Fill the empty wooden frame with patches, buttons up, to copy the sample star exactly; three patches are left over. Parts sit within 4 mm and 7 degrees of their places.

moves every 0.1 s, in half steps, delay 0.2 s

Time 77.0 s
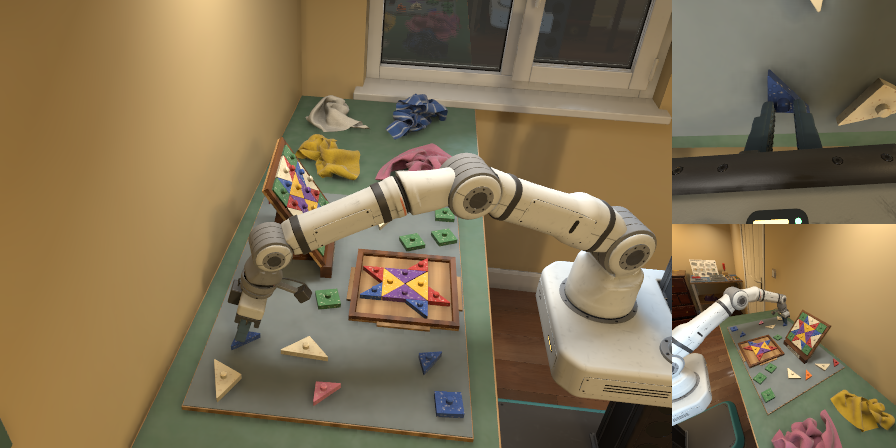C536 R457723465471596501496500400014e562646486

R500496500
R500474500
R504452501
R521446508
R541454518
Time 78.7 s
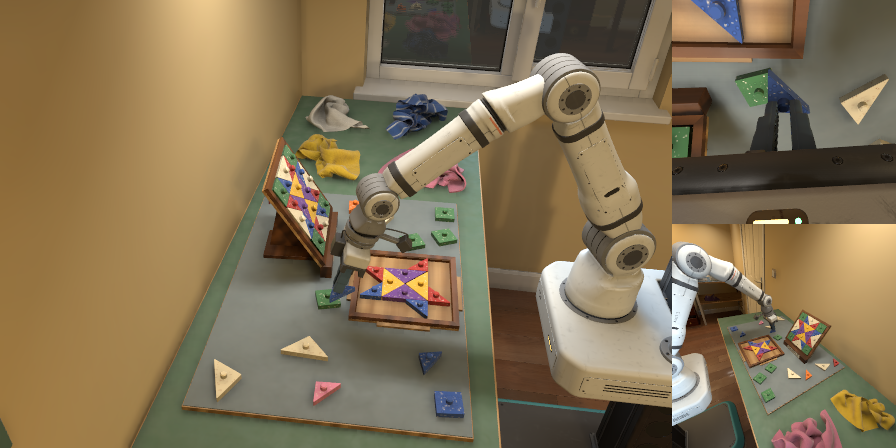C536 R508710488470595500500500400011e601602499

R599498544500498498500
R597498544
R599500544502498500500
R597502544502496500500
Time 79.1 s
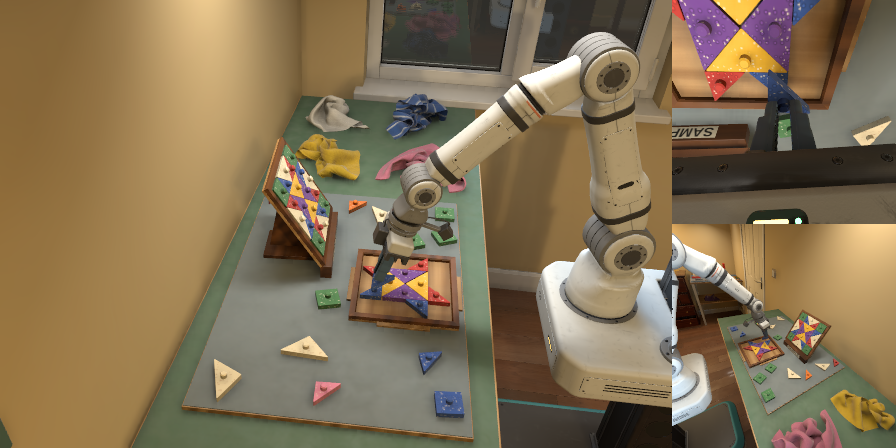C536 R529710498471596499502500400011e618595504

R590506540
R579512536
R560520528500500498500
R539524518
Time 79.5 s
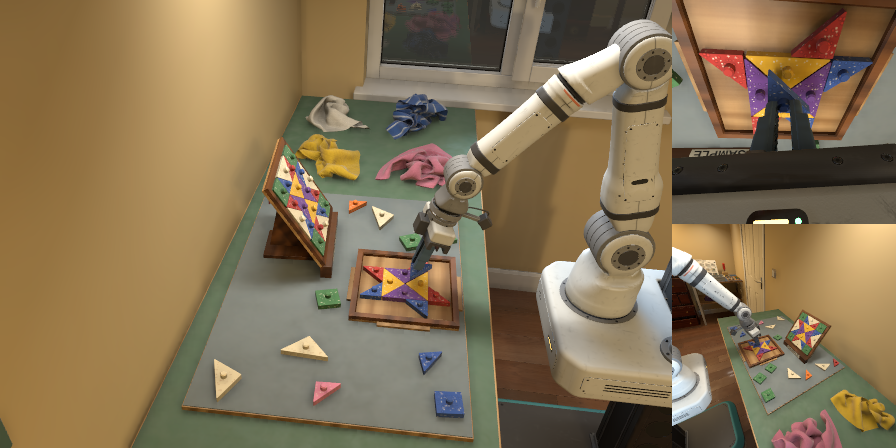C536 R550710508470595499504500400011e634591507

R518518510
hold
R502500500
R500500498500498500500
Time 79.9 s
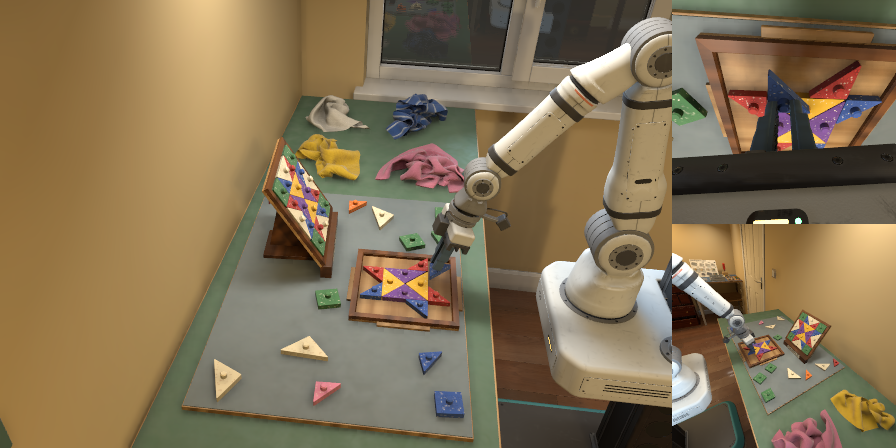C536 R559715512471596499504500400011e639590507

hold
hold
R500512502
R500522502
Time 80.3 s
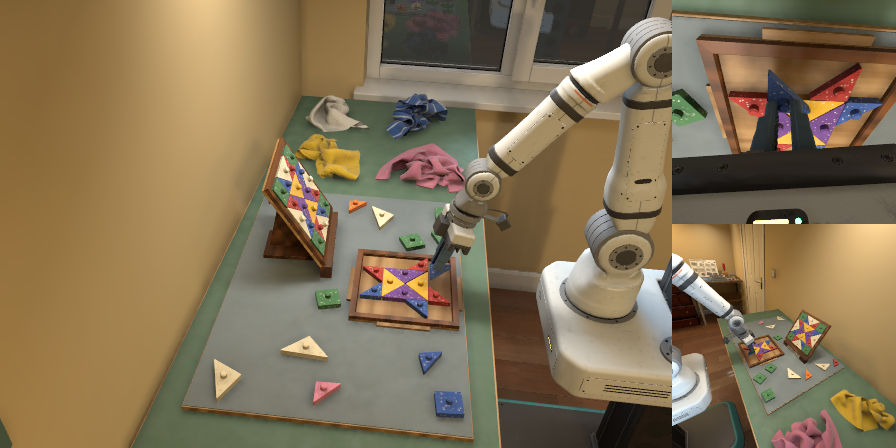C536 R559715512471596499504501400011e638590507

R500526502
R500524500500498500500
R498518500
R498512500
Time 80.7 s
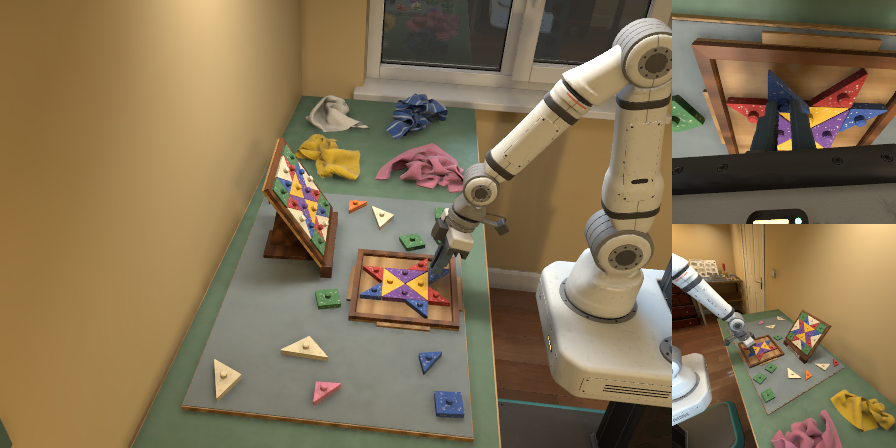C536 R559719512471596499504500400011e635591508

R498504500
hold
hold
R498502500500500500515
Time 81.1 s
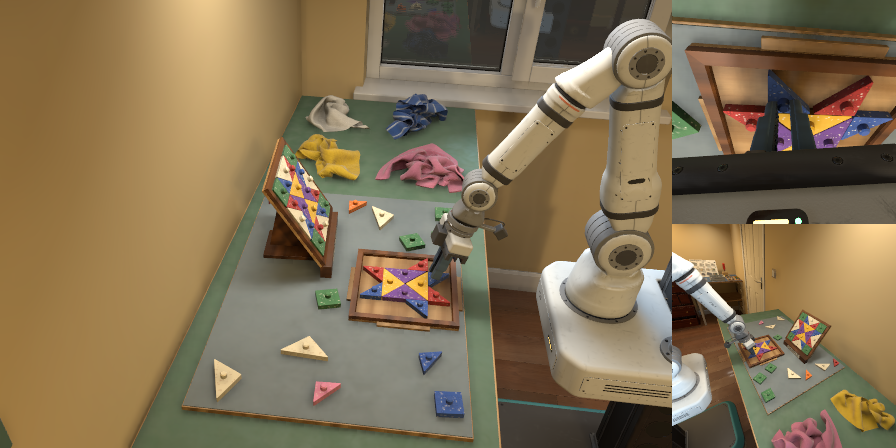C536 R559721512471596499505501400011e632591508

hold
hold
hold
R502490500
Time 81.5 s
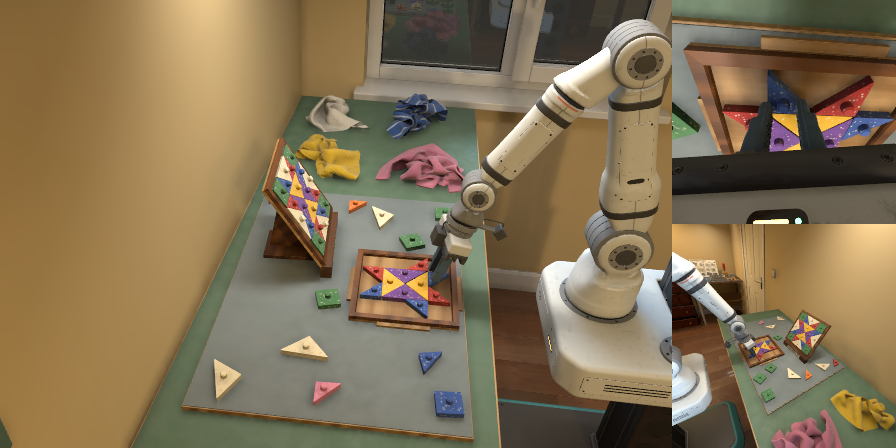C536 R559722512471596499505500400026e631591508

R502472500
R498460489500504498500
R496460471499508496500
R490468447500514492500
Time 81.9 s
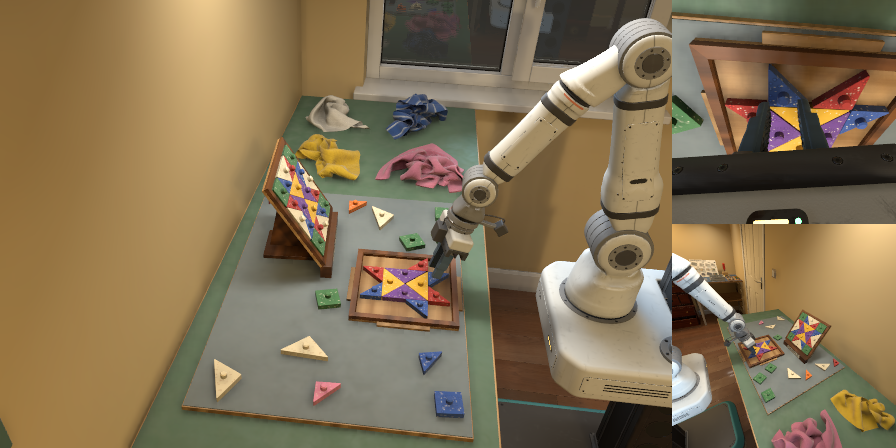C536 R559718512471596499505500400026e634591508

R486480426500518490500
R485490411498522487500
R484496405497524485500
R484500403497526485500
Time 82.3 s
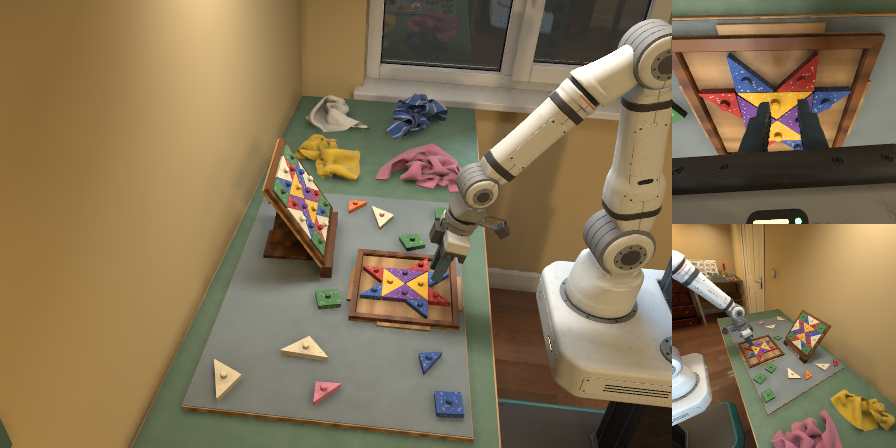C536 R557712499477597502494501400026e637590505

R483502401496526487500
R483502401494526487500
R485502401494524487500
R484506403494524487500
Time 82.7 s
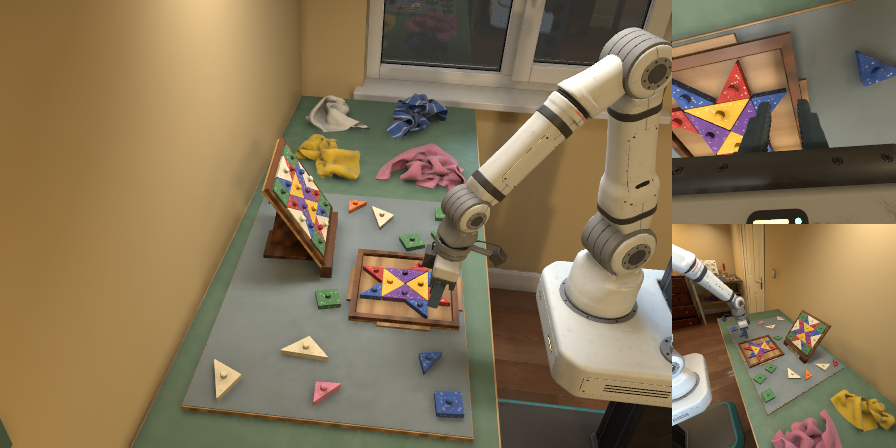C536 R554712478488599504475501403026e628592499

R487512410492522488500
R488520428494518491500
R492528449495512493500
R496524471497508495500
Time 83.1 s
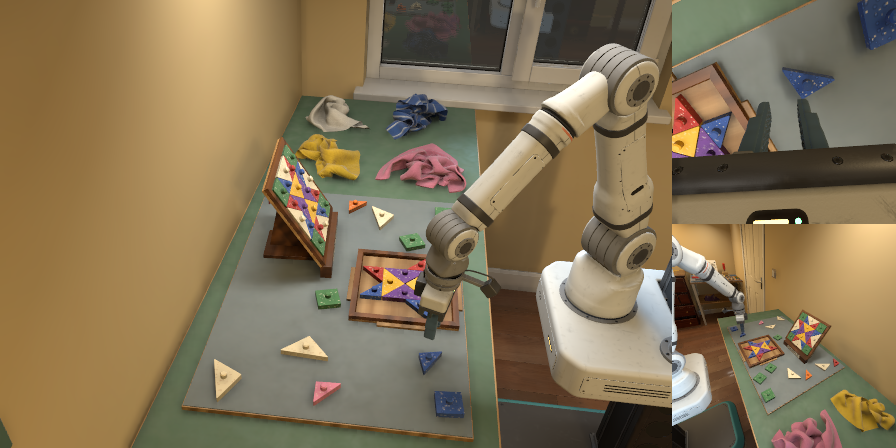C536 R551713459498600502459501409026e618596491

R498512487
hold
R500500500
hold
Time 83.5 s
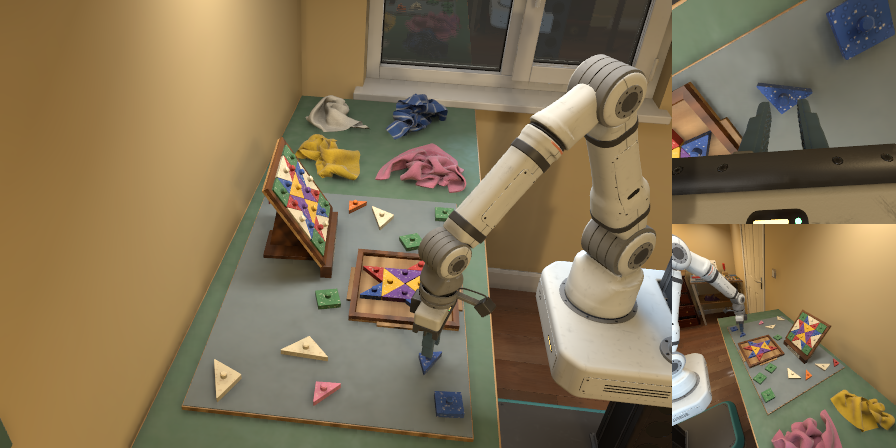C536 R550717453500600501454501411026e612599486

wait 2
R500518502
R500534502
R500532500
R500520500
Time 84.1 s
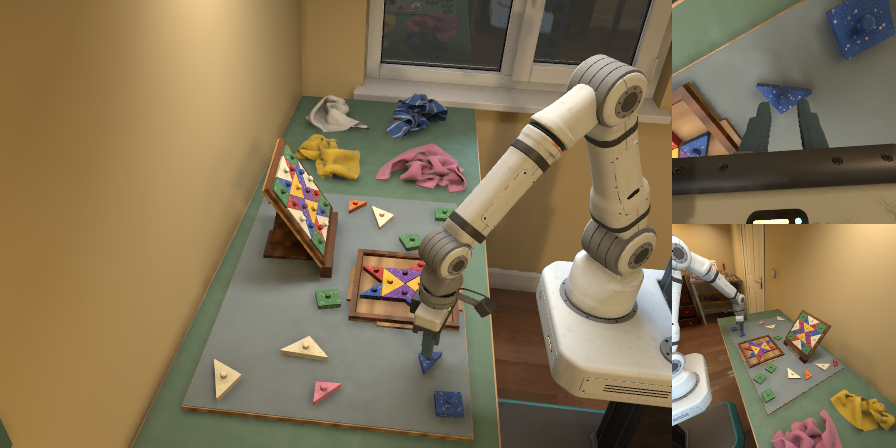C536 R550719453500600501454501411026e611599486

R500510500498500502500
hold
hold
hold
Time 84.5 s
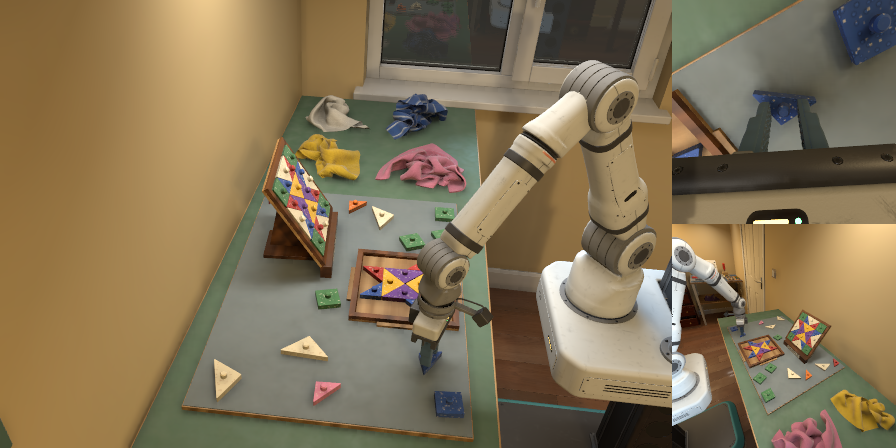C536 R550724453500600500454500411026e609601485

R500500500500500500482
hold
hold
hold
hold
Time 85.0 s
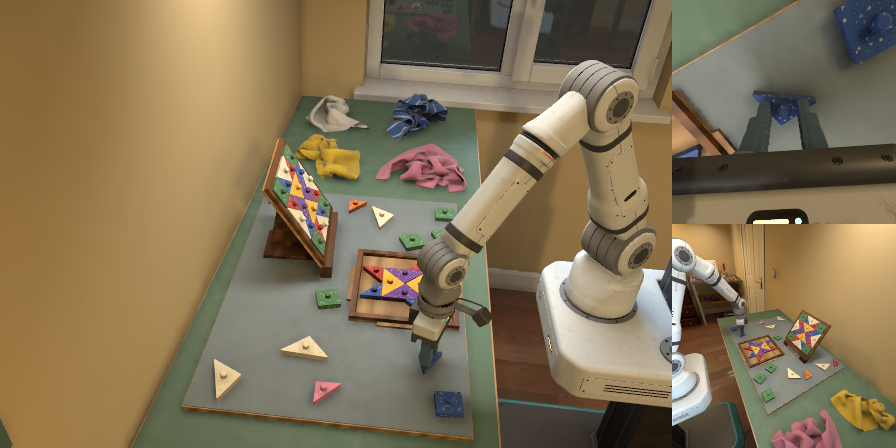C536 R550724453500600500454500411021e609601485

hold
R500486500
R500462500500500500496
R500448512500494500500
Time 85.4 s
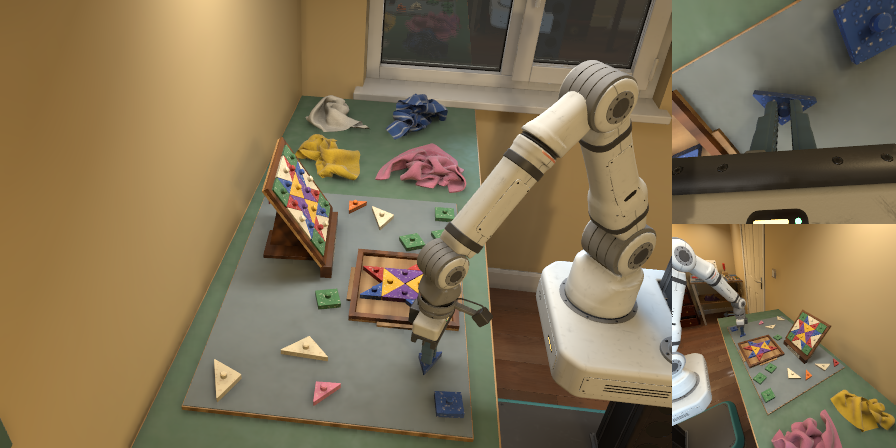C536 R550724453500600500454500411012e609601485

R496448532500482500500
R489460555500470500500
R485476575502460498500
R485488589502452498500
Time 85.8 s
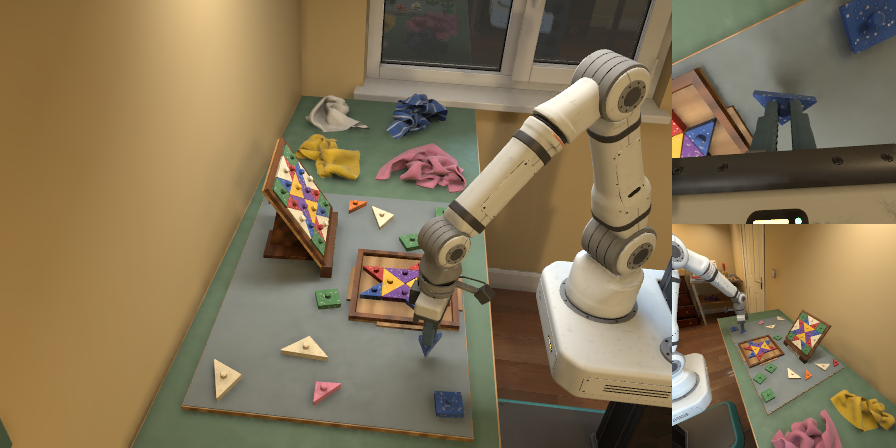C536 R549713458500600499463499407012e614598489

R483494597500448500500
R482496600500446500500
R482498600502444500500
R482500600502444500500
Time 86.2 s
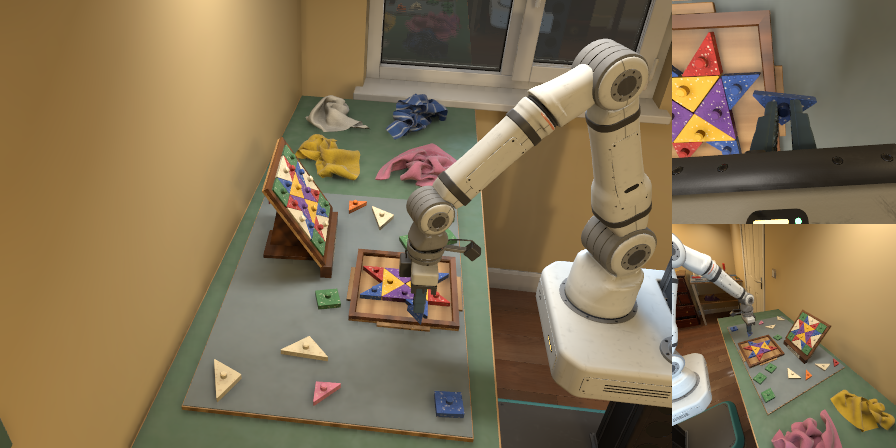C536 R545711477500600499498499400012e616596496

R482500600502444500500
R482502600502444500500
R482502600502446500500
R483506597502448500500
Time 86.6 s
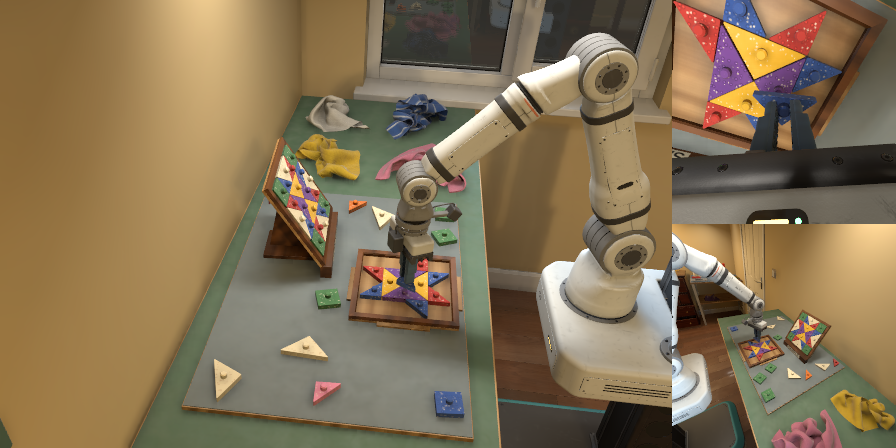C536 R541711499500600499539499408012e615596503

R483510586502452500500
R486516571502460500500
R490524551502472500500
R494520529502484500500
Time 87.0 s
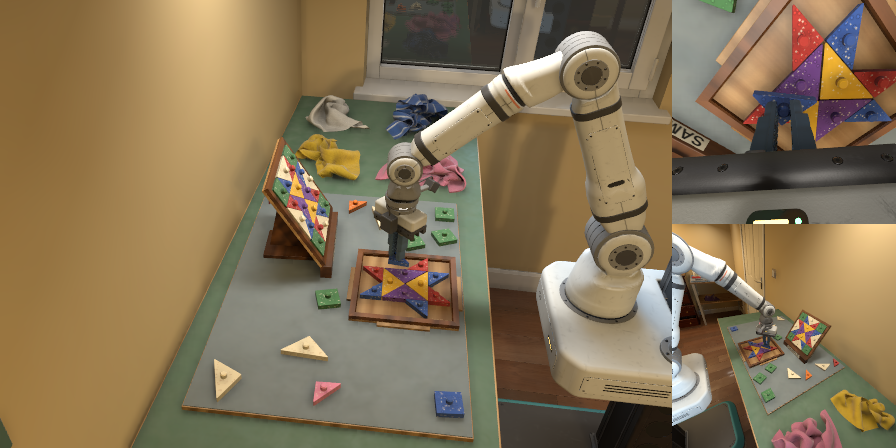C536 R537712518500600500570500429012e611597510

R498512512500492500500
hold
hold
hold
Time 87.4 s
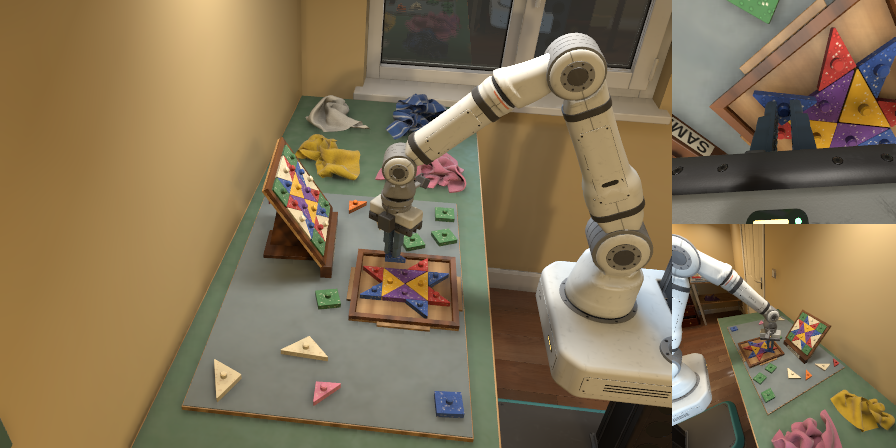C536 R536716524500600500578500437012e607599513

R500510498
R500522498500502500500
R500526498
R500522498
R500516498
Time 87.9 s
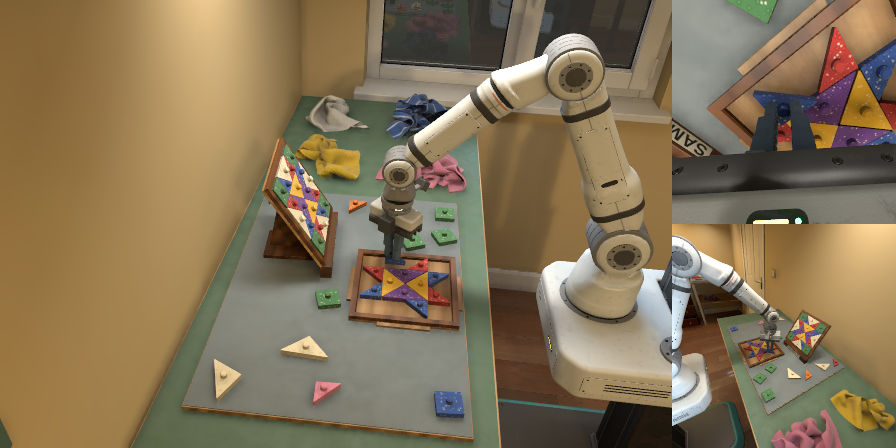C536 R536718524500600500577500436012e606600513

R500512498
hold
hold
hold
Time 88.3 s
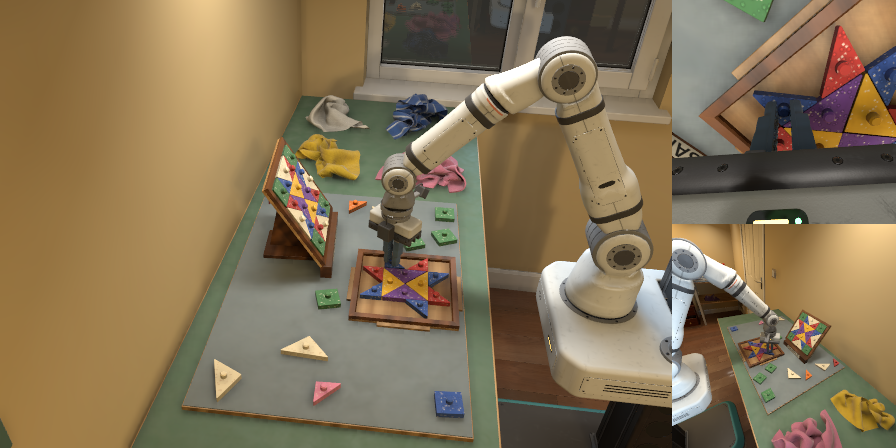C536 R536722523500600500577500436012e604601513

R500500500500500500514
hold
hold
hold
R500490500
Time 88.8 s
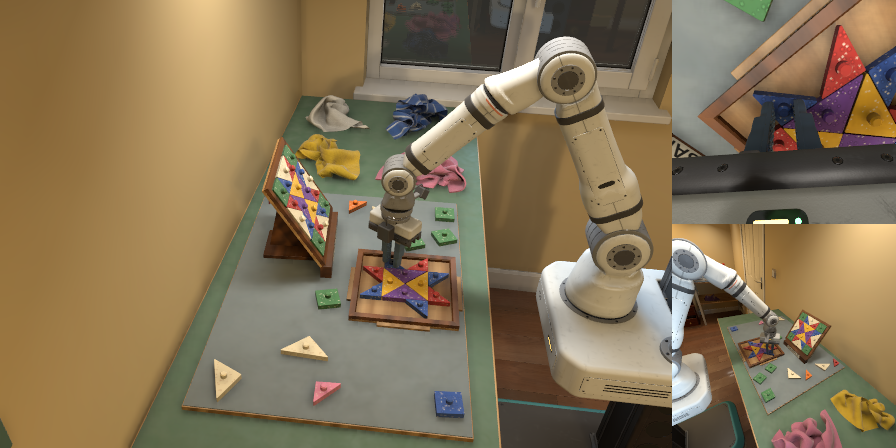C536 R536722523500600500577500436023e604601513

R500474500
R498460512500504502500
R490454533498508502500
R481460557495514503500
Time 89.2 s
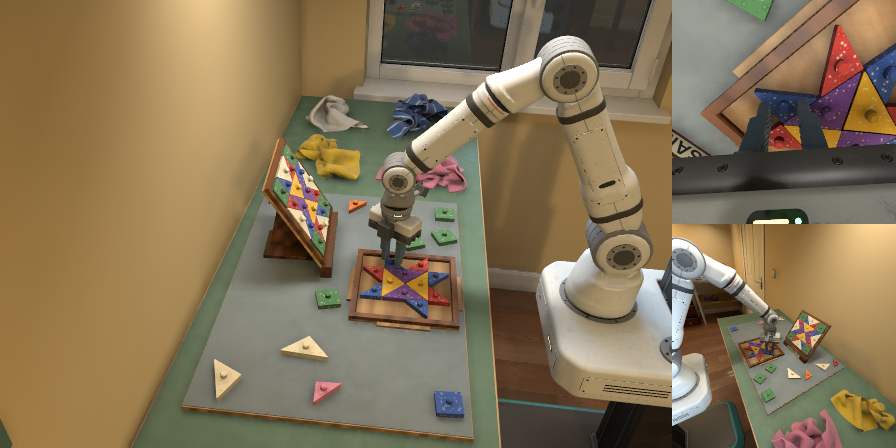C536 R536720523500600500577500436026e605600513

R472474578493522507500
R466486591492526509500
R460494598492526509500
R456498599494528511500
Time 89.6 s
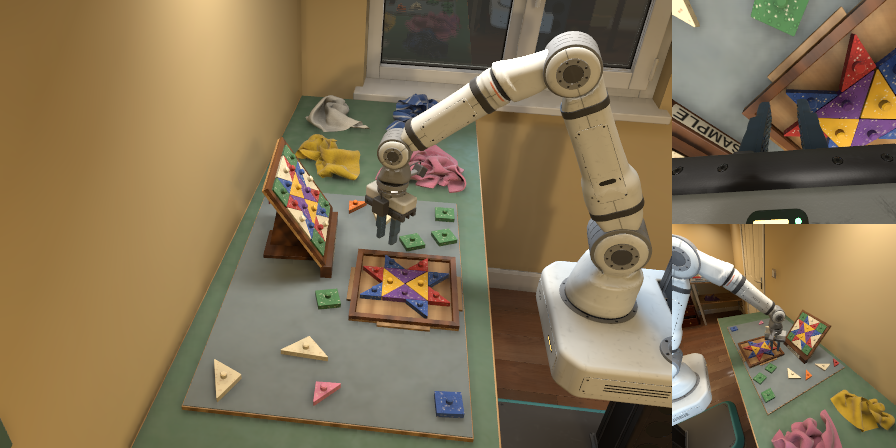C536 R532712534497600497570500428026e607600518

R454500599494528511500
R451500596494528511500
R447500596496528511500
R443500595496528511500
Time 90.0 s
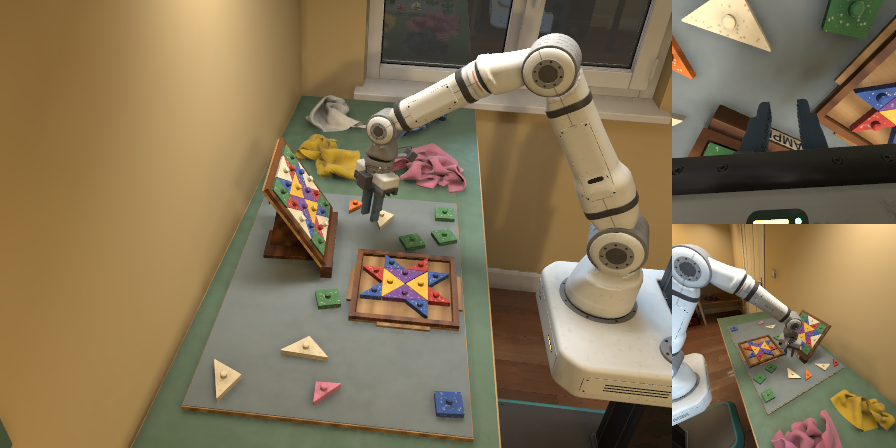C536 R522711555488599492554500416026e602605528

R439498592495528513500
R432500587497528514500
R425500581499528514500
R418498576500528512500
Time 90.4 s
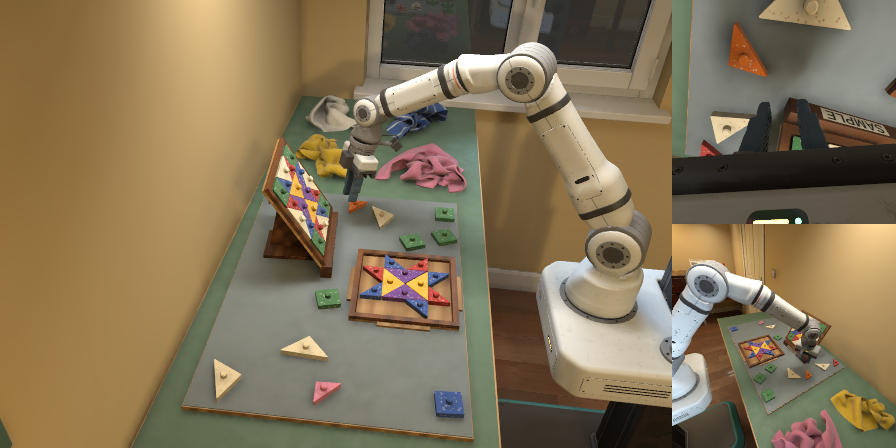C536 R509711576479597491535499406026e594613539

R411498568500528512500
R402500552499528514500
R393500536499528514500
R395504518501526515500
